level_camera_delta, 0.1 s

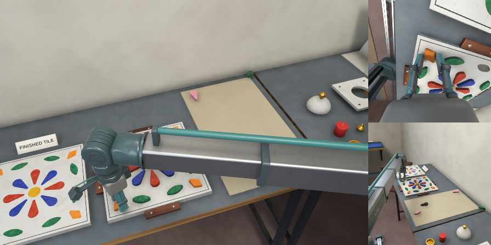R -207 744 455, 0 100 0, -60 0 80, 31. Base. Camera 780, -3 70 71, 100 4 0

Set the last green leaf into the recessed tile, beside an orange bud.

R504484506500503501500
